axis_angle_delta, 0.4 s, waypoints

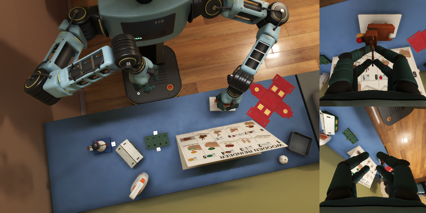R 328 -37 1117, 12 23 -97, -87 50 1, 15, tips 18 -15 131, 19 16 131, -19 16 131, -19 -15 131. L 428 289 863, 22 -4 -97, 19 98 0, 5, tips 18 11 130, 19 -10 130, -19 -9 130, -19 10 130. Base. Camera 557 -49 1869, -18 4 -98, 19 98 0

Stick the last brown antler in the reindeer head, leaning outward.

right position: 0.0 -0.1 0.0; rotation: 0.49 -0.87 -0.09 0.6; thumb: 0.0 0.0 0.0; index: 0.0 0.0 0.0; middle: 0.0 -0.1 -0.1; ring: 0.0 0.0 0.0
left position: 0.1 0.0 0.6; gripper: 0.7; thumb: 0.0 -0.1 0.0; index: 0.0 -0.2 0.1; middle: 0.0 0.0 0.0; ring: 0.0 0.0 0.0
base: 0.0 0.0 0.0
